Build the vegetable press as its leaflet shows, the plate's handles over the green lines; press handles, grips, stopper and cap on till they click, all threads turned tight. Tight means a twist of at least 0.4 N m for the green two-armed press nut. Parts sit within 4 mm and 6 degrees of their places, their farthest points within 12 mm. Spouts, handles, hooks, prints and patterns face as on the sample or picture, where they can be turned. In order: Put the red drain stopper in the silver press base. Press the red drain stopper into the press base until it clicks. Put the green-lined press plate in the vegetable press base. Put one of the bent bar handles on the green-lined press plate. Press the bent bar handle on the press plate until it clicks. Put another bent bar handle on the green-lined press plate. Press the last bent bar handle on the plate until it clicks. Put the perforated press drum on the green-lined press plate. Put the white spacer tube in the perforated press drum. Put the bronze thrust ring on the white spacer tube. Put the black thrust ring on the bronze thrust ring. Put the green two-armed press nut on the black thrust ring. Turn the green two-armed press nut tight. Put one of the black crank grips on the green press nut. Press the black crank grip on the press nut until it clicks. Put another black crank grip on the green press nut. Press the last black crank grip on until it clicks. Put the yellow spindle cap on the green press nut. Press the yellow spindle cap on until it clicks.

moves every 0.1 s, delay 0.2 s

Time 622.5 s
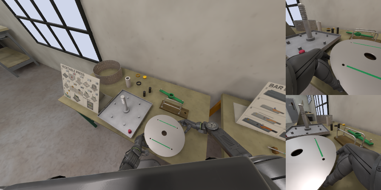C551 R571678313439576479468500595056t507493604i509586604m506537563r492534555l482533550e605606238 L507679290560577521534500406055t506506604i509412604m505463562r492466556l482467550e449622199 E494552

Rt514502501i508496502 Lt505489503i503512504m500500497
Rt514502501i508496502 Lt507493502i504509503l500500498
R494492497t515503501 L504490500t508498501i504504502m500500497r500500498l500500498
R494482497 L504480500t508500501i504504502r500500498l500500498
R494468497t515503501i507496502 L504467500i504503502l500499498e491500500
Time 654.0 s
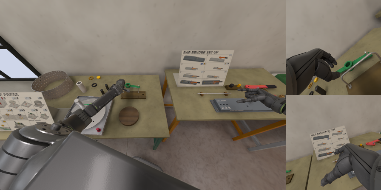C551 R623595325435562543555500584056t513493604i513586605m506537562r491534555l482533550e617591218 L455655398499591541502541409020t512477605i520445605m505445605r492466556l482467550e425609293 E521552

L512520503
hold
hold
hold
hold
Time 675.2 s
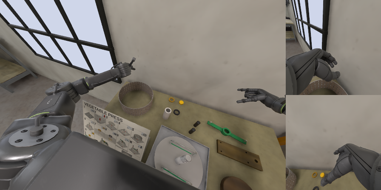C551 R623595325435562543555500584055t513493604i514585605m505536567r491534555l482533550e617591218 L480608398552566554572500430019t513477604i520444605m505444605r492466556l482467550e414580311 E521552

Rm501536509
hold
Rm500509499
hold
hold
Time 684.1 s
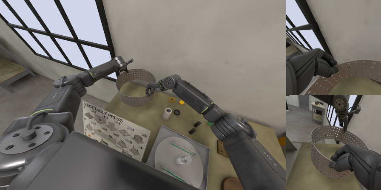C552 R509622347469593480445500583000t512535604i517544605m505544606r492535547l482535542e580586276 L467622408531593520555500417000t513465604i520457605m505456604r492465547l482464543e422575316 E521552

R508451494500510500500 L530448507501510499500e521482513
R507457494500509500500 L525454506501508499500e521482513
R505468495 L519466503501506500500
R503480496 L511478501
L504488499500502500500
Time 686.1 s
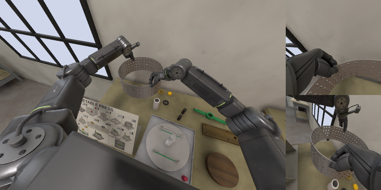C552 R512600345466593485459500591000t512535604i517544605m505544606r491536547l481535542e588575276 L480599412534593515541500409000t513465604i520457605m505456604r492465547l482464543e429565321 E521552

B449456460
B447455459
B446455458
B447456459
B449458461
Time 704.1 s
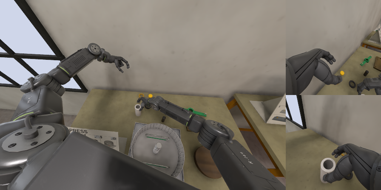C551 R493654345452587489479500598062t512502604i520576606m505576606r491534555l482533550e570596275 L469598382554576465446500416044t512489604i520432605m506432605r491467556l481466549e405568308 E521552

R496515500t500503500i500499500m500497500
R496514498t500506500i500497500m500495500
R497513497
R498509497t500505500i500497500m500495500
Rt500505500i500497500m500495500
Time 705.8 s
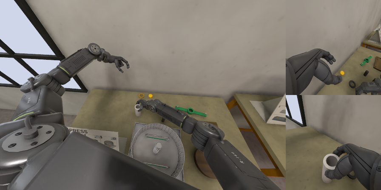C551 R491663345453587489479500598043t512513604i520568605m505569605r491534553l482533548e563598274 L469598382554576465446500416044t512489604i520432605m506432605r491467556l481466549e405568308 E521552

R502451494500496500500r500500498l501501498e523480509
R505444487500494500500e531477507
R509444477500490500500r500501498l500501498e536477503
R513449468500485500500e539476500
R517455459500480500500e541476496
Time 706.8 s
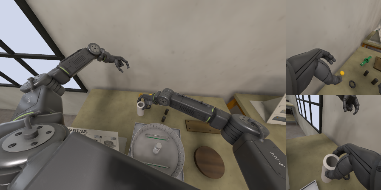C551 R498629329458588477452500588043t512512604i520567606m505568605r492535548l482535543e588583274 L469598382554576465446500416044t512489604i520432605m506432605r491467556l481466549e405568308 E521552

R523463442499476500500
R523464442499476500500
R523464442499476501500
R523464443499476501500
R522465444499476500500
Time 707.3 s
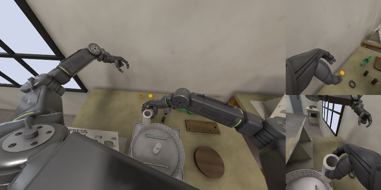C551 R508615306468588465426500567043t512512604i520567606m505568605r492535547l482535542e603575267 L469598382554576465446500416044t512489604i520432605m506432605r491467556l481466549e405568308 E521552

R521466445499476500500e519483484
R520472448499477500500
R518480454499480500500
R514495464499485501500
R509511477499490501500
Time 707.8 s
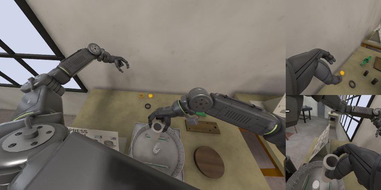C551 R517601283481588456408501540043t512512604i520567606m505568605r492535547l482535542e612569259 L469598382554576465446500416044t512489604i520432605m506432605r491467556l481466549e405568308 E521552

R505519488499494500500
hold
R501507498
hold
hold
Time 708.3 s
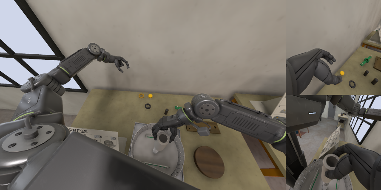C551 R521604274488587453404501527043t512512604i520567606m505568605r492535547l482535542e614571255 L469598382554576465446500416044t512489604i520432605m506432605r491467556l481466549e405568308 E521552

hold
Rt503522495r500501500
hold
hold
R501503499502500500500
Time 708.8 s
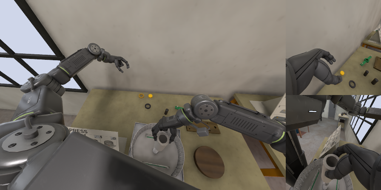C551 R521604274488587453404501526043t512512604i520567606m505568605r492536547l482535542e614571255 L469598382554576465446500416044t512489604i520432605m506432605r491467556l481466549e405568308 E521552

R501506499503500499500
R501509499
R501510499
R500512498
R500512498
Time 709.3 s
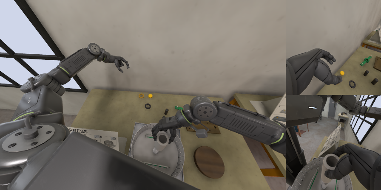C551 R521607274489588455404501526043t513512604i520567606m505568605r492536547l482535542e615572255 L469598382554576465446500416044t512489604i520432605m506432605r491467556l481466549e405568308 E521552

R501514498
R501513498
R501510499
hold
hold
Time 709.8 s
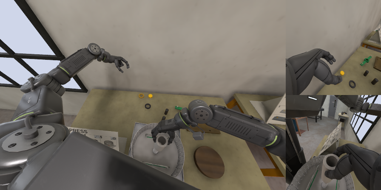C551 R521612274489589455404501526043t513512604i520567606m505568605r492536547l482535542e614574254 L469598382554576465446500416044t512489604i520432605m506432605r491467556l481466549e405568308 E521552

hold
hold
R500511498
R500523498
R501535498e497514496
R501540499e496515496
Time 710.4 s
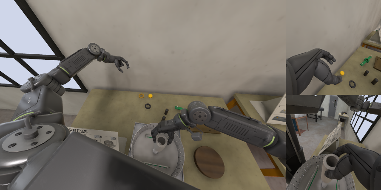C551 R521614274489589455404501526043t513512604i520567606m505568605r492536547l482535542e614575254 L469598382554576465446500416044t512489604i520432605m506432605r491467556l481466549e405568308 E521552

R501543499
R501544499
R501545498
R500544498
R500543498
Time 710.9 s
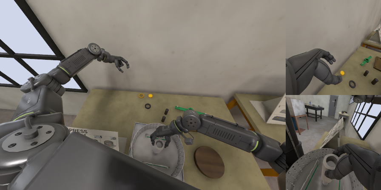C551 R521630274489588455403501526043t513512604i520567606m505568605r492536547l482535542e612582252 L469598382554576465446500416044t512489604i520432605m506432605r491467556l481466549e405568308 E521552

R501540499
R501533498
R501524498t501516497i499491499m500492498
R501513498501500500500t500506500i500497500m500497500
R501506499t500499500i500501500m500501500
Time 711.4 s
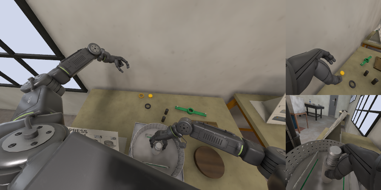C551 R521649274489588455403501526043t513512604i520567606m505568605r492536547l482535542e608590250 L469598382554576465446500416044t512489604i520432605m506432605r491467556l481466549e405568308 E521552

Ri500502500m500501500
R500500499t500499500i500502500m500502500
Rt500498500i500503500m500502500
Rt500494500i500505500m500506500r500499501l500499501
Rt500491500i500507500m500508500r500500503l501498502
Rt500494500m500505500r500499504l500499503
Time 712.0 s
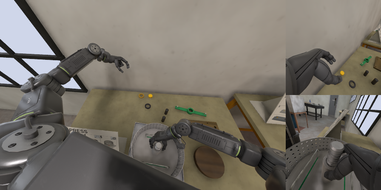C551 R521651274489589455403501526050t513508604i520571606m505571605r492536547l482535542e607592249 L469598382554576465446500416044t512489604i520432605m506432605r491467556l481466549e405568308 E521552

Rl501498504
Rr500498503l500499505
Rr500499503
Rr500499504
Rr500500502l500500501
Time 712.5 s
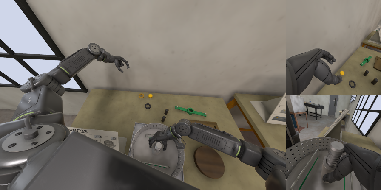C551 R521651274489589455403501526062t513502604i520577606m505577605r492534552l482533548e607592249 L469598382554576465446500416044t512489604i520432605m506432605r491467556l481466549e405568308 E521552

Rr500500502
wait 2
R501491499
R501480499e505489504
R501466499e509483505
R501456498e510479506
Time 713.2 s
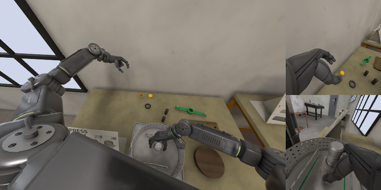C551 R521651274489589455403501526063t513502604i520577606m505577605r492534556l482533550e607592249 L469598382554576465446500416044t512489604i520432605m506432605r491467556l481466549e405568308 E521552

R500447498
R500441498
R500439498
R501441499
R501448498
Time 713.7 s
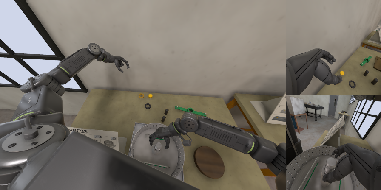C551 R521635274489589456404501526063t513502604i520577606m505577605r492534556l482533550e612583251 L469598382554576465446500416044t512489604i520432605m506432605r491467556l481466549e405568308 E521552

R501458498
R500473498
R500486498
hold
hold
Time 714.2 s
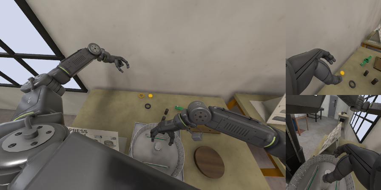C551 R521613274489589456404501526063t513502604i520577606m505577605r492534556l482533550e614575254 L469598382554576465446500416044t512489604i520432605m506432605r491467556l481466549e405568308 E521552

hold
hold
B498502495
B494509482
B488518465
B484526450
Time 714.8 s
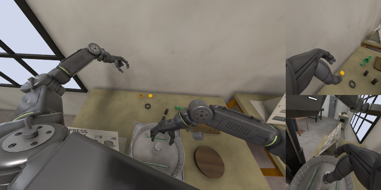C551 R521612274489589455403501526063t513502604i520577606m505577605r492534556l482533550e614574254 L469598382554576465446500416044t512489604i520432605m506432605r491467556l481466549e405568308 E521552

B481531441
B480533439
B481530444
B485524454
B491515470
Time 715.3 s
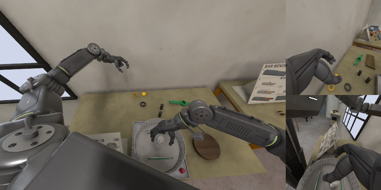C551 R521612274489589455403501526063t513502604i520577606m505577605r492534556l482533550e614575254 L469598382554576465446500416044t512489604i520432605m506432605r491467556l481466549e405568308 E521552

hold
hold
hold
hold
hold
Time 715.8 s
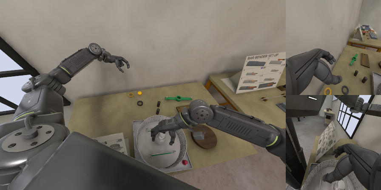C551 R522612275489589455404501526063t513502604i520577606m505577605r492534556l482533550e615574253 L469598382554576465446500416044t512489604i520432605m506432605r491467556l481466549e406568309 E521552

R498499498
hold
hold
hold
hold
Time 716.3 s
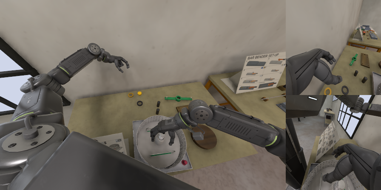C551 R521612274489589455403501526063t513502604i520577606m505577605r492534556l482533550e615574254 L469598382554576465446500416044t512489604i520432605m506432605r491467556l481466549e405568308 E521552

hold
hold
R500500498 L500500498
R501506499e500506500 L501505498e502507502
R501514499e500514500 L501513499e502515502
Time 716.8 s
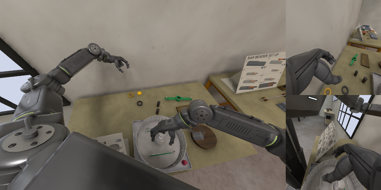C551 R521612274489589455403501526063t513502604i520577606m505577605r492534556l482533550e614574254 L469598382554576465446500416044t512489604i520432605m506432605r491467556l481466549e405568308 E521552

R501521499e500522500 L501520499e502522502
R500522499e500524500 L501522499e502524501
R500517499e500519500 L501517498e501519501
R500510498
hold
